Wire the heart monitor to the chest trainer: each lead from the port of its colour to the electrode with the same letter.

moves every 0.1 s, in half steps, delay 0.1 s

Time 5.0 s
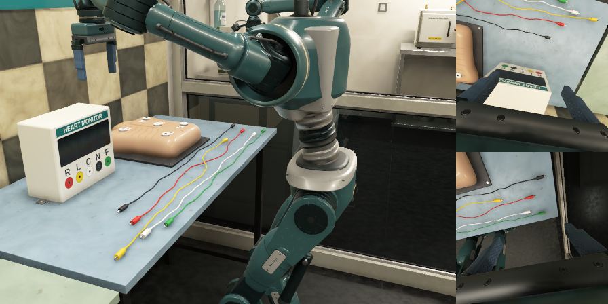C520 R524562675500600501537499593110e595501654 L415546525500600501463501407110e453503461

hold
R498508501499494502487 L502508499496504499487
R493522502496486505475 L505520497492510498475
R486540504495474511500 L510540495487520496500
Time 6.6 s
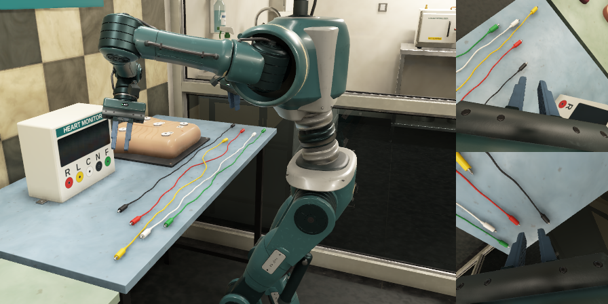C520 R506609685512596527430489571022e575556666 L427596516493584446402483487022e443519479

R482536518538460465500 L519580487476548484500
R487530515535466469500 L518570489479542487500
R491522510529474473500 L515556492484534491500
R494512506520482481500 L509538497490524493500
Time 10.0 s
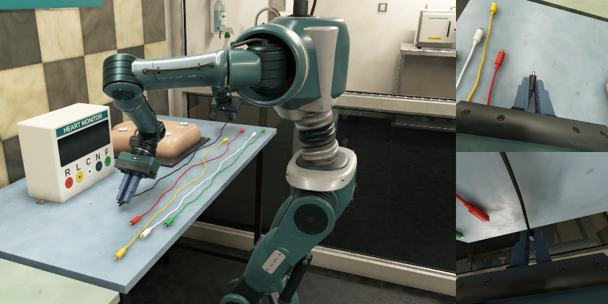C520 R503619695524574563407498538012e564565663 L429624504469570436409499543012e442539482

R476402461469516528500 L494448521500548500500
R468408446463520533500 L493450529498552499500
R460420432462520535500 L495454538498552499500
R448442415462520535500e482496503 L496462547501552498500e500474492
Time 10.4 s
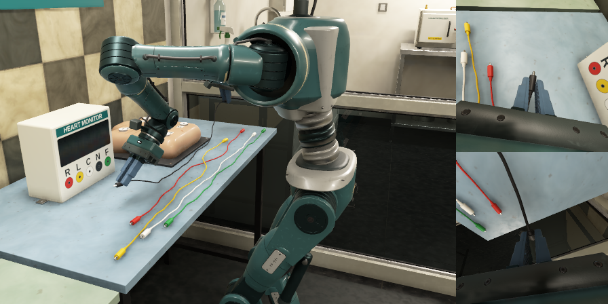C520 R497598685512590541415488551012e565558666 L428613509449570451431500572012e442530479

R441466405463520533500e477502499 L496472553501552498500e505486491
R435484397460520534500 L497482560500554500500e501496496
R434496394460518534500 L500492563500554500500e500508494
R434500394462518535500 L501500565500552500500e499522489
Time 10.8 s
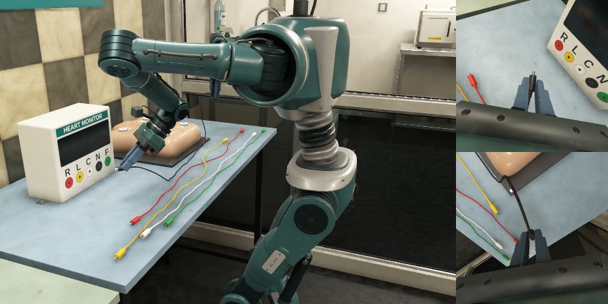C520 R484592664491599515427484566012e561559666 L427608521434570474464500593012e442526478

R434498394462520535500 L497504564500552500500e500526485
R434498394462520535500 L492510562500554500500e501522482
R433496396462518535500 L486516560500554500500e503522478
R433492398462518535500 L480524552501552498500e504526468
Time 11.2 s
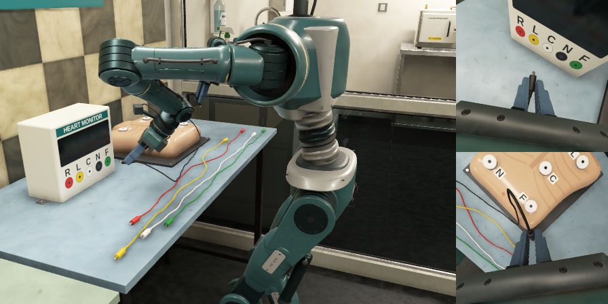C520 R469591641466594491441486580012e556568662 L426609535429570501503501600012e442531475

R435492399462518535500e489530480 L473530542502548499500e507524462
R435492399465518533500e482558457 L464532529502536501500e507526469
R436498401466518529500 L461534519500522500500e505530483
R440512409477512520500 L457528516500510500500e502522494
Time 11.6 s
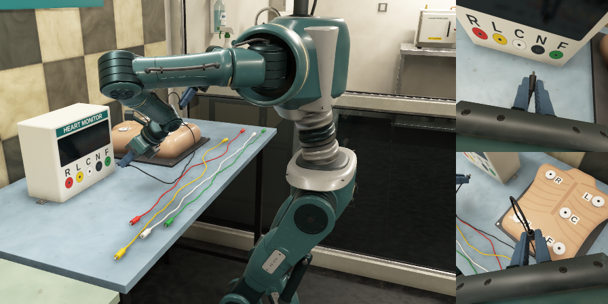C520 R454590619442577474455496589012e552579655 L420615543433570523533501594012e443536469

R452526423490506512500 L457518516
R471536451496502505500 L467510513
R487540479 L476504510
R497526497 L488500505
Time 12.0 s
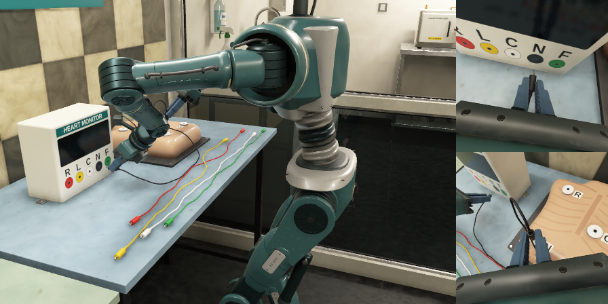C520 R445596605435570471459500591012e546589644 L412619547434570525536501593012e443539470

hold
hold
hold
R499508502499500502500 L493500502
R497518503 L487500502
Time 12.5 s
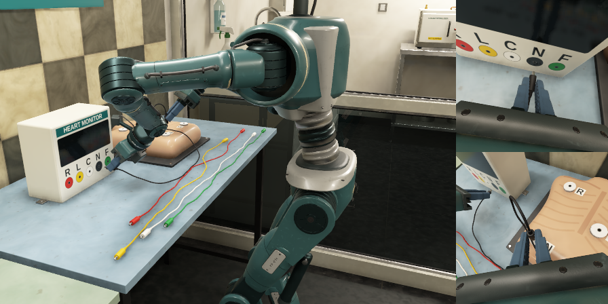C520 R445598605435570471459500591012e546590643 L411619547434570525536501593012e443539470

R495524503499500502500 L482500505501502502500
R496526501 L481500507
R498524501 L484500506
R499518502 L488500505
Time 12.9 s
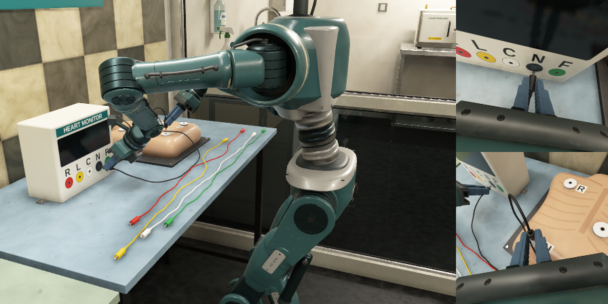C520 R444603606434569471459500591012e548592643 L407619548433569526537501593012e443540471

R500514500 L491500503
R500512500 L493500504
L493500502
R500506500498500499500
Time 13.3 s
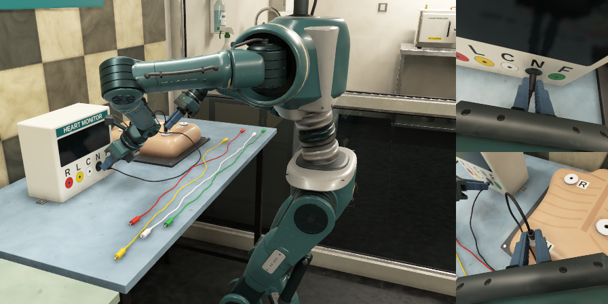C520 R444606606434569471459499591012e549592642 L406619548433570526536500593012e443540472

hold
hold
R500508500503500497500 L493500502
R500512500506500495500 L488500505500500500500
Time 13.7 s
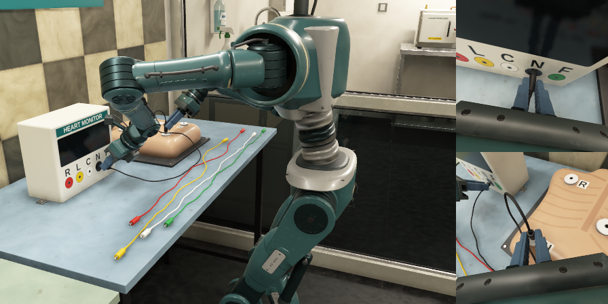C520 R444606606434568470459500591012e550592642 L406619549433570526536500593012e443539472

R500518500504500495500 L481500507
R500526500 L476498510
R502532501 L472498510
R501536502 L470498510
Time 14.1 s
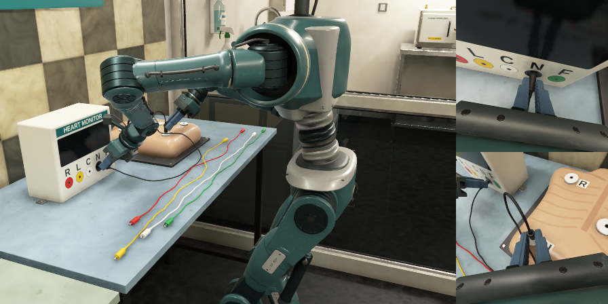C520 R444607606434569471459498591012e549592642 L404619549434571525536500593012e443539473

hold
L474498509
R500518500 L484498506
R500508500 L491498502
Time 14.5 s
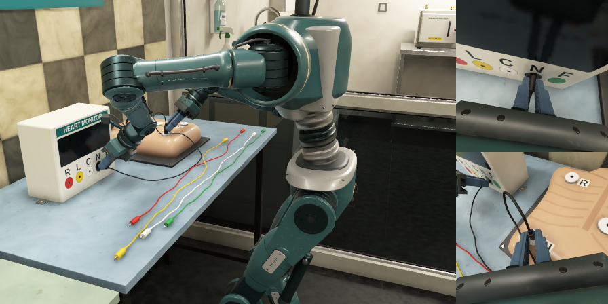C520 R444608605433568471459498591012e550593641 L404619549435571525536501593012e443539473

R499502502 L498500501
R499496502 L502500499
hold
hold
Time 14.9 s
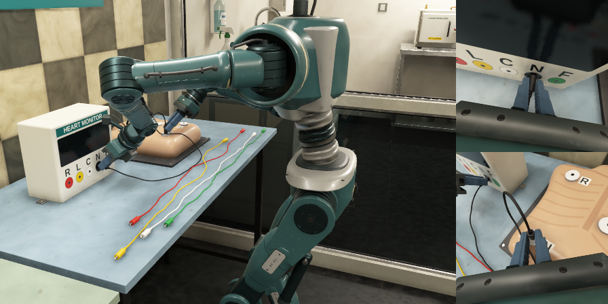C520 R444608605435571471459499591012e549592642 L404619549433570526536500593012e443540472

hold
L504500499
R499496502500500500510 L504500499500500500510
R501496502500500500508 L504500499500500500508
R502496501
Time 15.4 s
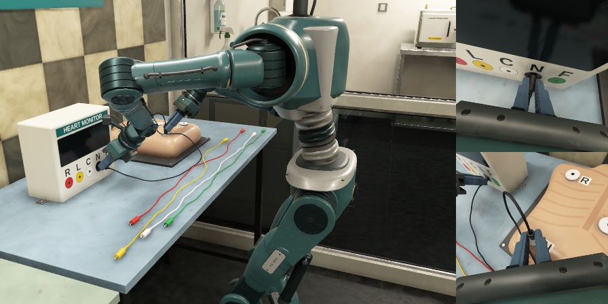C520 R444607606436571471459500591014e548592642 L404619549433570526537500593014e443540472

hold
R508494502 L505494497
R522478509 L514484494
R542466521505498497500 L527472485500494500500
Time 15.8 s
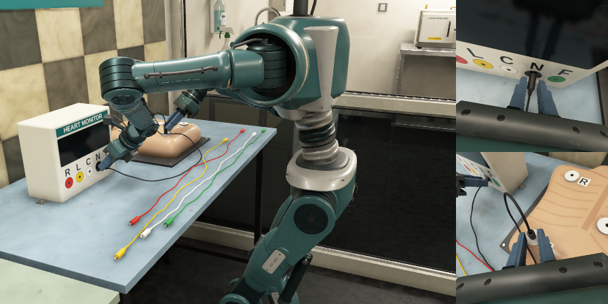C520 R445606606436571471459499591020e549592642 L405619549433570526537501593020e443539472

R562460538514494489500 L539464474500484500500
R572468551523488480500 L544464465500472500500e500484492
R574482560530484471500 L542472458500460500500e498490508
R572496566536482465500 L540480451500452500500
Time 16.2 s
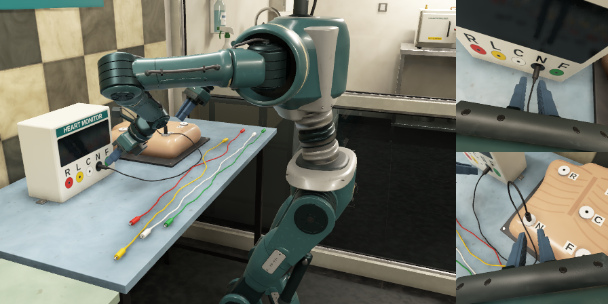C520 R457599613442578476455494589020e554585651 L413612544431570518526500597020e444536469

R571504568538480464500 L539486447500450500500
R570510571538480464500 L538494443500450500500
R570510573536480463500 L538498443500452500500
R569510575536480463500 L536502442501452498500
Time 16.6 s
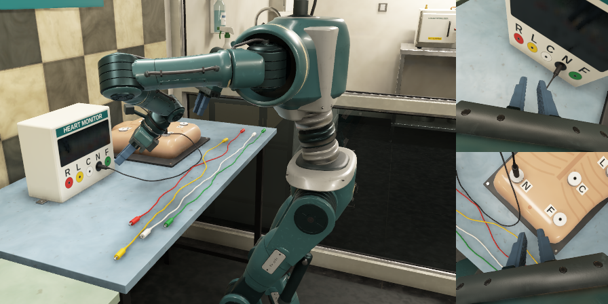C520 R473599628467594493441485579020e556573659 L421608532429570493490500600020e443538470

R570508573538480465500 L537502440500450500500
R570508573538482465500e516454522 L538504438498450499500
R568506573538482464500e516446524 L537504440500452500500e503512497
R567504575538482464500e515450519 L536504442500452500500e500496500
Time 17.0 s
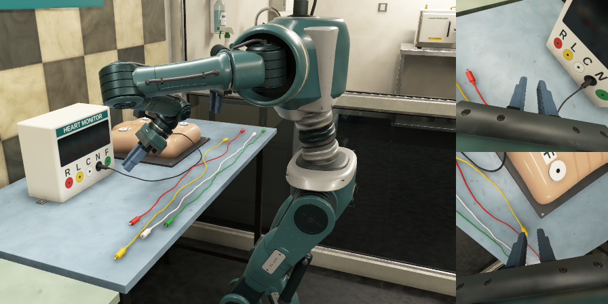C520 R488600644493598516426484565020e559564664 L429609519436570468455500589020e444542470

R567506575536482465500 L538504443500452500500e497482503
R566514572536480465500 L538506443500452500500e498478501
R561524569538480465500 L540510443500450500500e499482498
R551542559535482467500 L537518446501452498500e501488498
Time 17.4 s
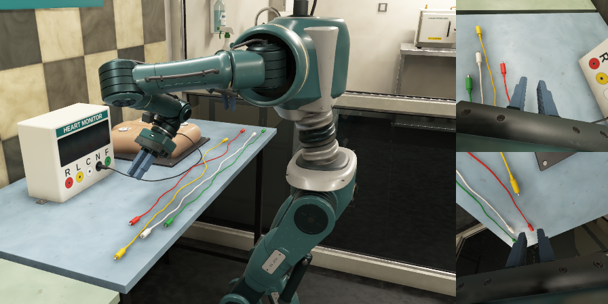C520 R502602660514589543414490550020e564556667 L437610507451571449427499568020e443540470

R539562545532484470500 L535530452501456498500e502500494
R523568526523488478500 L527536464500468500500
R510562509512494489500 L514538481498484499500
R501544502 L504530493
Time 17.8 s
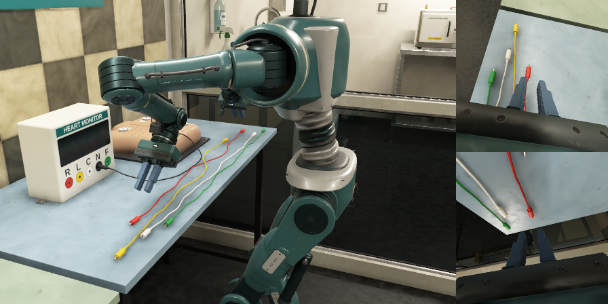C520 R511613670526572564408499539020e564560666 L445616497470571436409499542020e444540469

R500520500 L500514500
R500504500500500500500
hold
hold
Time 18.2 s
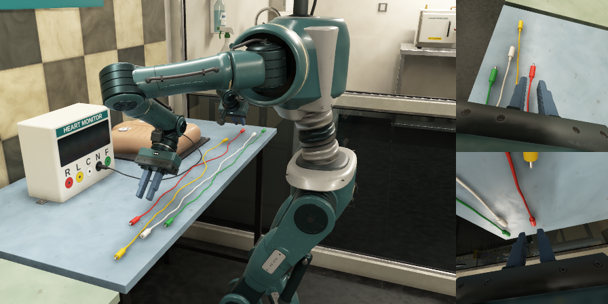C520 R511619670527571565407500538020e563562665 L445619496471571435408500540020e444542469

R501508511 L495508488
R506518523 L489520476
R510526530 L485528468
R510532530501500502500 L485532468
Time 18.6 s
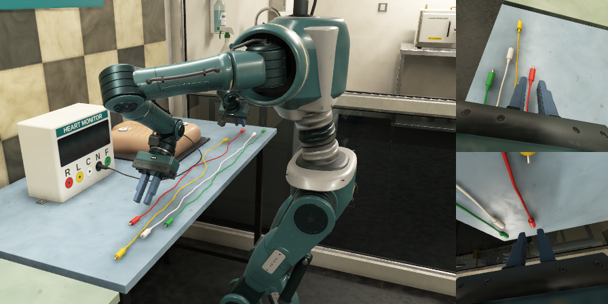C520 R512622673527571565407500538020e564562665 L443622492471571435409500540020e444543467

R509532526 L487532473
R506530521 L491530481
R504524514 L493526488
R502518507 L497518491
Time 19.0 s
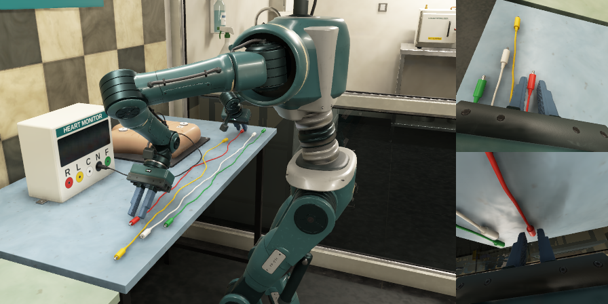C520 R514628678526571566407499538020e566562665 L441629487472571435408500540020e446545464

L499510496
R500502500
hold
hold
R500502500500500500496 L501504498502498501496
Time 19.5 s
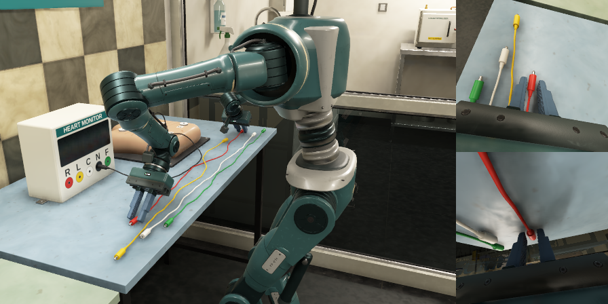C520 R514630679526570566407499538020e566562664 L441630487471570435409500540020e446546464

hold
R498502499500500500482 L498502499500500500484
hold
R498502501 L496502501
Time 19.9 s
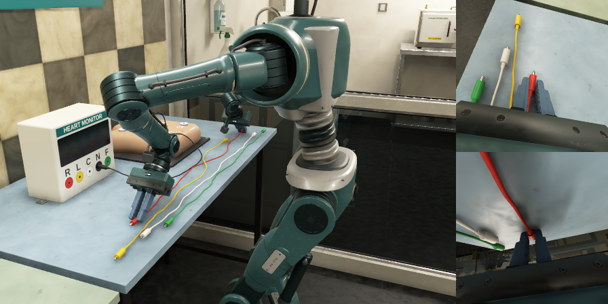C520 R514630679526570566407499538012e566563664 L441630486472571435408500540012e446546463

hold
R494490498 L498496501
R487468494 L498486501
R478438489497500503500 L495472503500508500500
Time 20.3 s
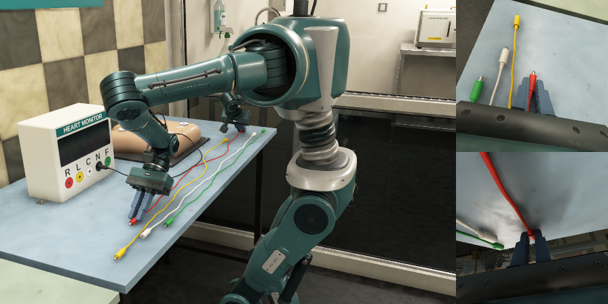C520 R513628679526570566407499538011e566562664 L440630487472571435408500540012e446546463

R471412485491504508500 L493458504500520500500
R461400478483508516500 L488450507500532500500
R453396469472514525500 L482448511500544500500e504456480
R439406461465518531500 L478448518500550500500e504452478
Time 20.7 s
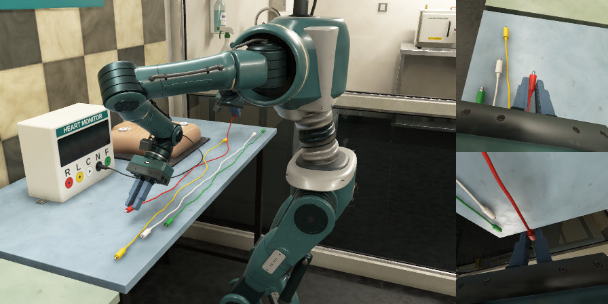C520 R506609674522579558409495542013e565557666 L438620488460571442417500556013e446540460

R418422452464520535500 L475450522500552500500
R400448443462520535500e444506498 L467456526500552500500e518476460
R388474435462520535500e435504495 L459466532500552500500e523494451
R382490433462518535500 L456478535500552500500e526506449
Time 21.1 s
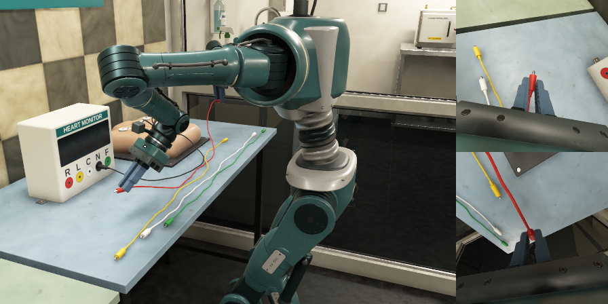C520 R488595664506595531419486557011e558555667 L432610493441571461444500583012e449532454

R380498432464518537500 L453488538500552500500e527514454
R380500432464520537500 L452496540500552500500e526518456
R380500432462520536500e467522486 L452502540500552500500e530520457
R380498434462520535500e449532470 L452508540500552500500e526516462
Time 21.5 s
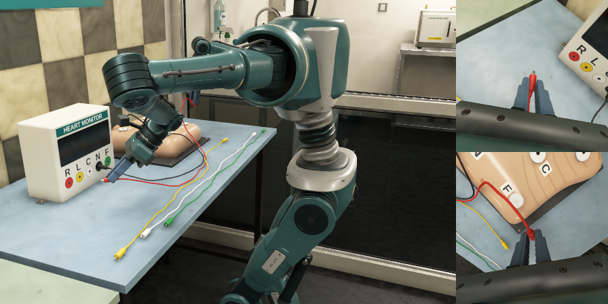C520 R462594649482598505432484572011e544560663 L422608501431571486480500598012e454534444

R379496436464520535500e444552456 L453514538500552500500e524508470
R379500436464520535500 L454522534500552500500e521508473
R379498438464520537500 L457526531500552500500e520510477
R381496439464518537500 L461530526502544501500e509508490
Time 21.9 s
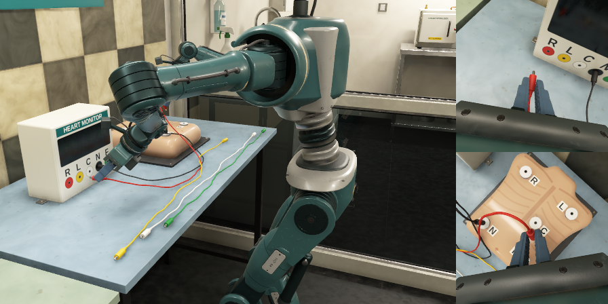C520 R436593635457589484447490584011e532568656 L412611509430571513519500598012e459537437

R383496439466518536500 L460534521502528501500
R387506445473516527500 L459532519501514498500
R398520450485510516500 L457524518
R426534463496504507500 L464514514
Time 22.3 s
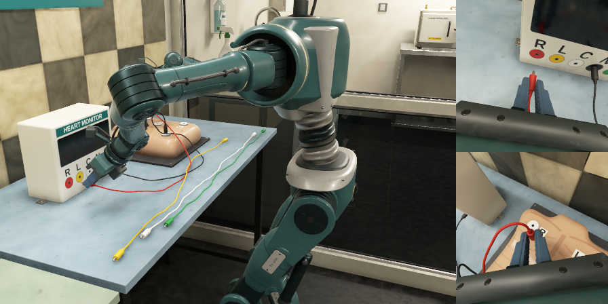C520 R411593622437572471458500591011e520575644 L403617514434571526536500593012e458538438

R462544480 L474506511
R487538496 L484500506
R498522501
hold
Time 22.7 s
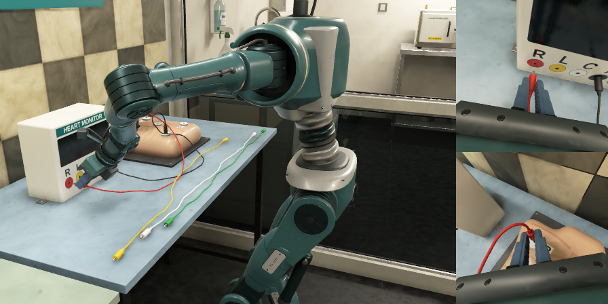C520 R403600618435570471459500591011e513576637 L398619516434571526536500593012e455539442

L500500500
hold
hold
R502506501497502503500 L496502501
R504510501496502505500 L491502503499500502500
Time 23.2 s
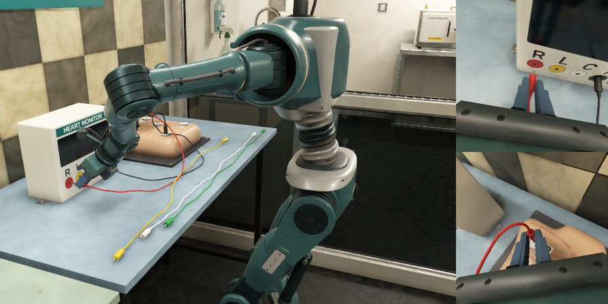C520 R404601618435570471459499591011e513576637 L398619516434571526536500593012e455539443

R501514502496500507500 L488502505
R501514502496500505500 L488500505
R502518501497500503500 L488500505
R500516500 L486498504502500501500
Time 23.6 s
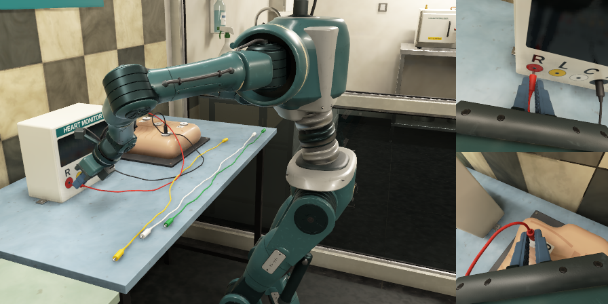C520 R404604618432567469459501591011e516579636 L395619517434570526536500593012e454539444

R500514500 L488500505
R500510500 L491500503
hold
hold
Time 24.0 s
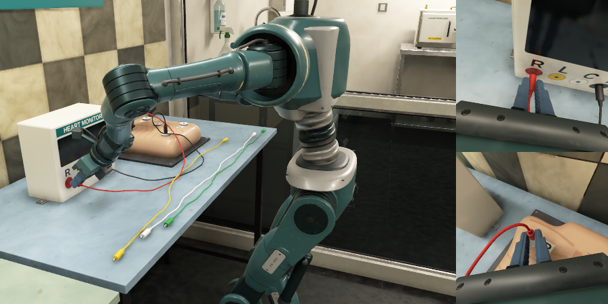C520 R404606618432566469459501591011e517580636 L394619518434570526536499593012e453539445

R500506500
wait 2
R500510500503500497500 L491500502
R500512500504500495500 L489500503
R500520500504500495500 L481500507
R500528500 L474500509
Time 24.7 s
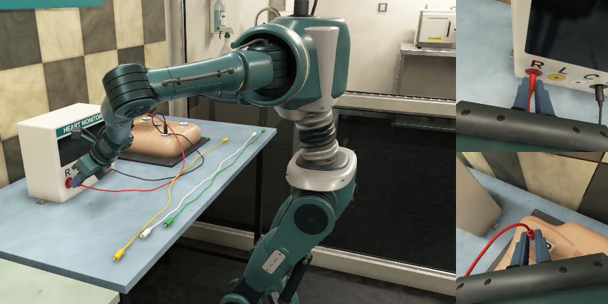C520 R404606618432567470459500591011e516580636 L394619518434570526536499593012e453539445

R502532501 L472500510
R502534501 L470498510
R502530501
R502528501
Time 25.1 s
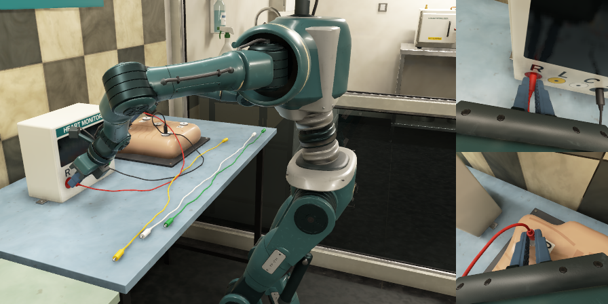C520 R404608618431566470459499591011e517581635 L392619518435571526536499593012e452539447

R500520500 L484500506501500504500
R500510500 L491500502
R500504500 L498500501
R500498500 L502500499
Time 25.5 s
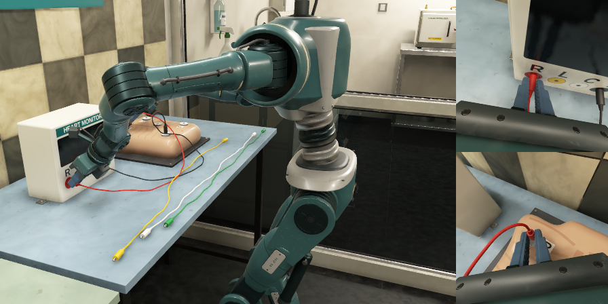C520 R404608618432567470459499591011e516580635 L392619518435571526536499593012e452539447

hold
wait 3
R502496501
hold
hold
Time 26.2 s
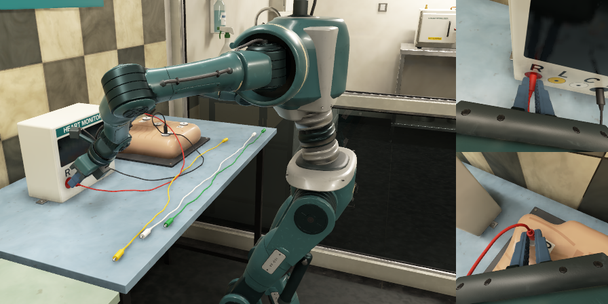C520 R404608618433568471459500591011e516580636 L392619518434570526536500593012e453539446

R502496501500500500510 L502500499500500500510
R502496501500500500509 L502500499500500500508
hold
hold
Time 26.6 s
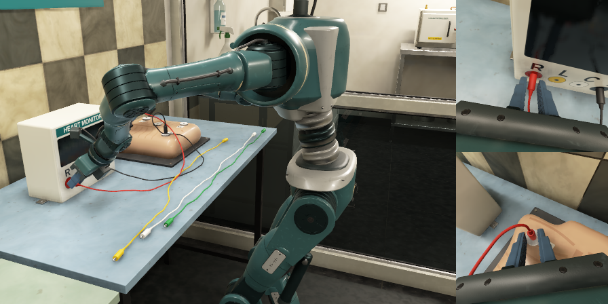C520 R404607618433568471459499591020e516580636 L393619518434570526536500593020e453539446

R510492503 L504496499
R526476510 L514486494
R552462520502498499500 L526474489500496500500
R581458529506496494500 L539466482500490500500
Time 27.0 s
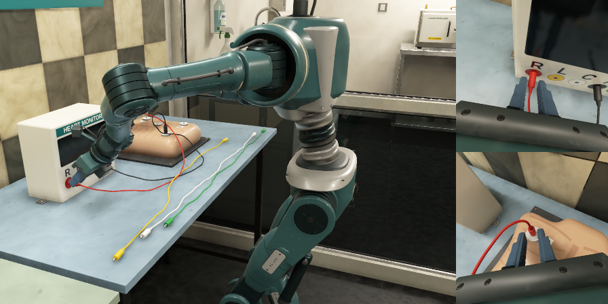C520 R408604620433568471459499591020e518580638 L395617517434570526536500593020e454539444

R605468534518490482500 L547464475500478500500
R619484536530484471500 L554470466500462500500
R625500536538480464500 L557478463500450500500e498496501
R628510539539478462500 L558486461500448500500
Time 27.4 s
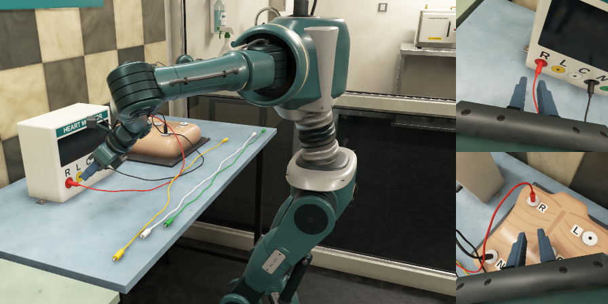C520 R431598627446581478452492587020e530577649 L405610511430570512516499599020e457537439

R630514539539478460500 L560490460500448500500
R630514539541478460500 L563496458500446500500
R630512541541480460500 L563502456500446500500
R632510542539480460500 L563504456498446499500
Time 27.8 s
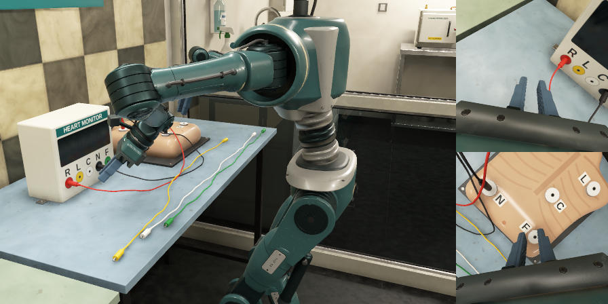C520 R459600636473596499436483575020e541569658 L418608502431570484477499597020e456539442

R632508542539478460500 L565504459498446499500
R629506543541478460500e548450529 L565504459500448500500
R629506543541480460500e548440529 L567506458500448500500
R631502544539480460500e547446523 L567506458498446499500e493516517
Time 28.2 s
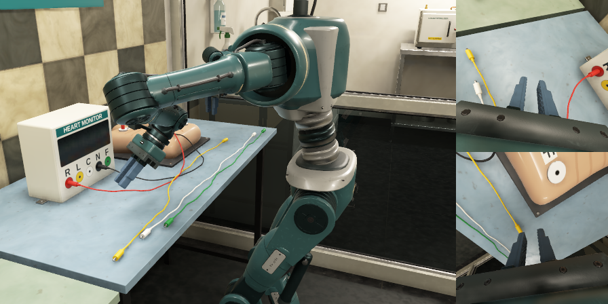C520 R486601644499597526421483559020e551561664 L432609493442571459441499581020e453543446

R621506541537480461500e546466514 L564506463498450499500e490506518
R606510536533482466500e537470509 L555508469500456500500e493500515
R595514533530484469500e526460510 L550512471500460500500e494494513
R584538527530486471500e513474506 L548524473500462500500e492496514
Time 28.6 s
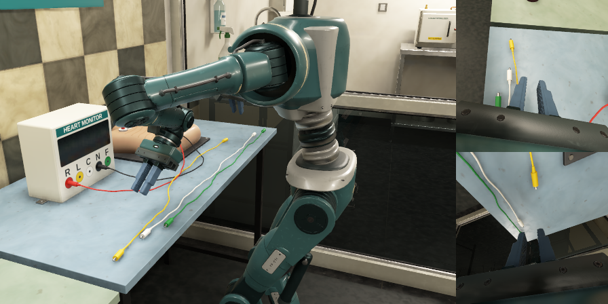C520 R511603652518584551411492544020e561552668 L446611485460570441417499556020e452545449

R570568523527488475500e501506498 L545536474500464500500e495506511
R543576515516492482500e491524495 L532538483500476500500e498512506
R517564505507496492500 L515534492501490498500
R502540499 L502524499
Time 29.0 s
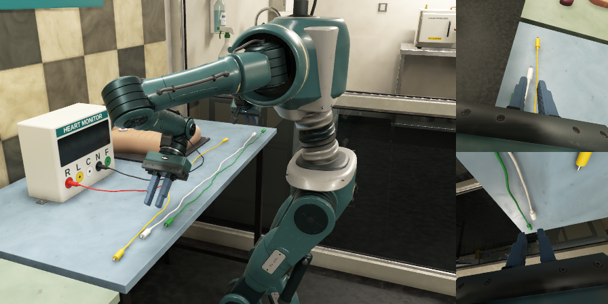C520 R523616657526571566407500537020e562551668 L454618480473570434407499537020e451546451

L500510500500500500500
R500502500
hold
R499500502 L498500499500500500497
